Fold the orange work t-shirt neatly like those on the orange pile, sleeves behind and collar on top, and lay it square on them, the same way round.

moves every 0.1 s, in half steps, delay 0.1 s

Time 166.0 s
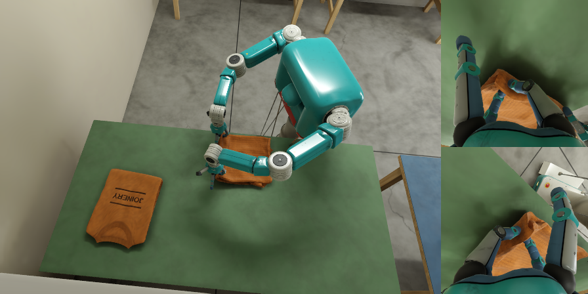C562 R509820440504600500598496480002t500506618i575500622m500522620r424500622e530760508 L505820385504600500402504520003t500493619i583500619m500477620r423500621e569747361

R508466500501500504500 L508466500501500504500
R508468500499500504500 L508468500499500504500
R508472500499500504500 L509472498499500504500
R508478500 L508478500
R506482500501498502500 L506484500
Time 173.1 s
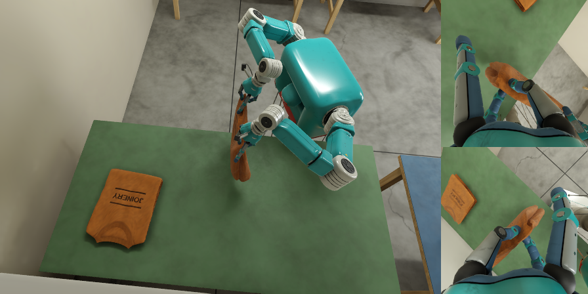C562 R531738438458591504589542481002t500505619i575500622m500522620r424500622e542697507 L527738382458591504411458519003t500494620i583500619m500478620r423500622e605710339

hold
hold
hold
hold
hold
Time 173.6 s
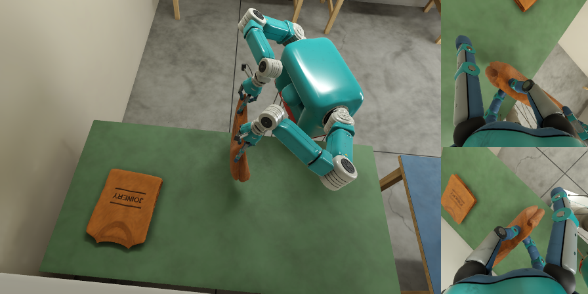C562 R531738438458591504589542481002t500505619i575500622m500522620r424500622e542697507 L527738382458591504411458519003t500494620i583500619m500478620r423500622e605710339

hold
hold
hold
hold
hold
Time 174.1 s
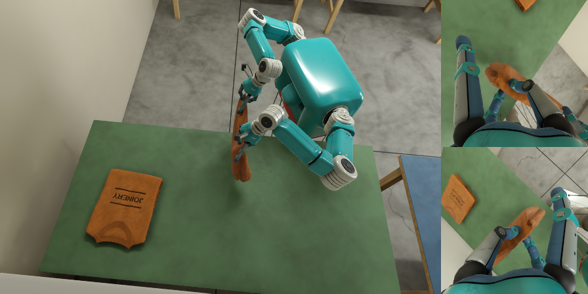C562 R531738438458591504589542481002t500505619i575500622m500522620r424500622e542697507 L527738382458591504411458519003t500494620i583500619m500478620r423500622e605710339

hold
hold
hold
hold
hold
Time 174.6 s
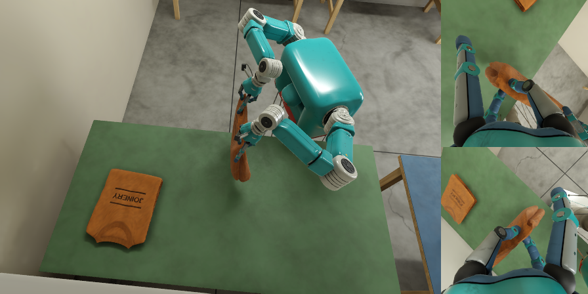C562 R531738438458591504589542481002t500505619i575500622m500522620r424500622e542697507 L527738382458591504411458519003t500494620i583500619m500478620r423500622e605710339

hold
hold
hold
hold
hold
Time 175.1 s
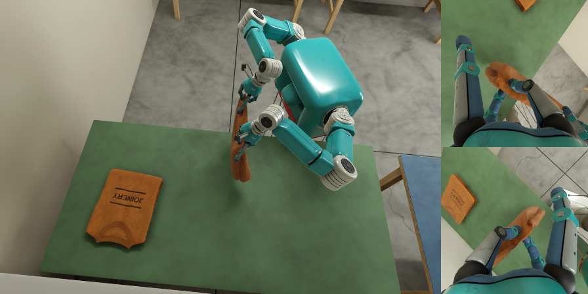C562 R531738438458591504589542481002t500505619i575500622m500522620r424500622e542697507 L527738382458591504411458519003t500494620i583500619m500478620r423500622e605710339

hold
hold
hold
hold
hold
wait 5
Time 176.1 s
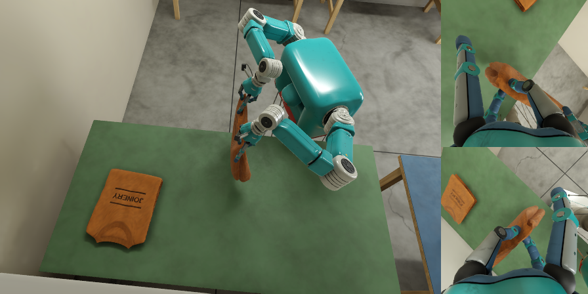C562 R531738438458591504589542481002t500505619i575500622m500522620r424500622e542697507 L527738382458591504411458519003t500494620i583500619m500478620r423500622e605710339

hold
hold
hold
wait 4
B501500494
B503500482
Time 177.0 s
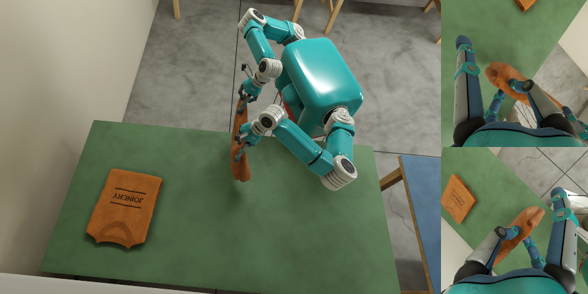C562 R531738438458591504589542481002t500506619i575500622m500522620r424500622e542697507 L526738383458591504411458519003t500494620i583500619m500478620r423500622e605710339

B505500468
R501498504 L499498504 B506499455
B508497446
B510496439
L498498502 B511494435
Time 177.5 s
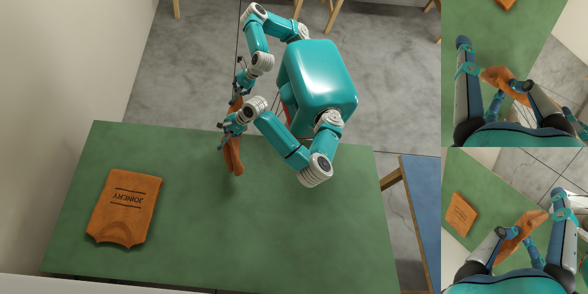C562 R522738454460591511584542465002t500506619i575500622m500522620r424500622e545697520 L508738400459591512416458534003t500494620i583500619m500478620r423500622e577710343

B511492433
R500496502 B512490435
B512487438
Lt500475476 B511485443
B510482451
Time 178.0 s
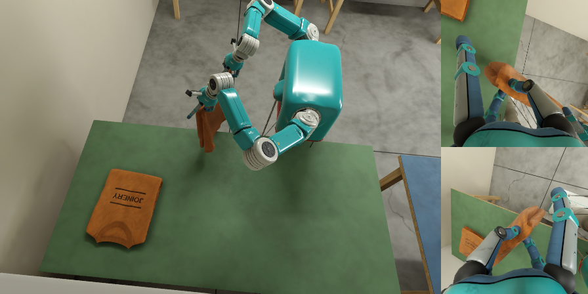C562 R513738482465591523570542442002t500506619i575500622m500522620r424500622e555697538 L484738435465591523430458558003t500494620i583500619m500478620r423500622e533710360

B510480458
B509477467
R500498500 Lm500537473 B507475476
Rm500463474 L503496497 B506474484
B505473488
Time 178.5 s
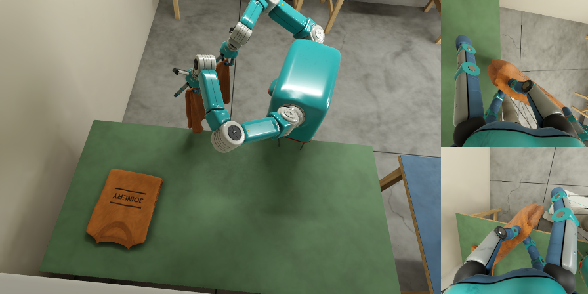C562 R511738497469591528561541432002t500506619i575500622m500522620r424500622e561697546 L475739454469591528439458567003t500494620i583500619m500478620r423500622e513710373

B505473493
Rm500463473 B509472495
R500498500 B516472497
L497500503 B524472511
R496500500 B531473519
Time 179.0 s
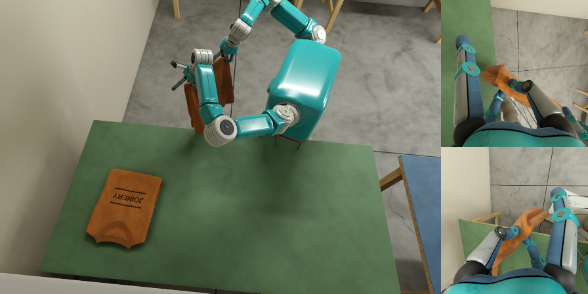C562 R508738504470591529557542429002t500506619i575500622m500522620r424500622e560697550 L470738463470591530443458570003t500494620i583500619m500478620r423500622e504710380

B538473522
B544474523
L501498502 B550475523
B556476523
B561477523
